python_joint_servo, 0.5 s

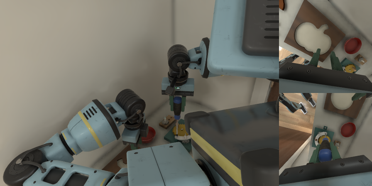R joints 123 -4 -88 74 -85 93 -81, 488 93 192, 2 0 -100, 36 93 0, 29. L joints 91 62 -63 131 -101 98 -51, 403 269 118, 9 -1 -100, 90 -43 9, 33. Torso joints 407. Base. Camera -118 282 695, 83 -7 -56, -15 -98 -9
right.servo_j([2.154, -0.066, -1.533, 1.287, -1.482, 1.630, -1.419])
right.gripper.move(0.029)
left.servo_j([1.588, 1.086, -1.106, 2.284, -1.767, 1.702, -0.884])
left.gripper.move(0.033)
torso.move(0.407)
base.move(0.000, 0.000, 0.000)

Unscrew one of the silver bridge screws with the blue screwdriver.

right.servo_j([2.128, -0.077, -1.504, 1.266, -1.508, 1.653, -2.606])
right.gripper.move(0.000)
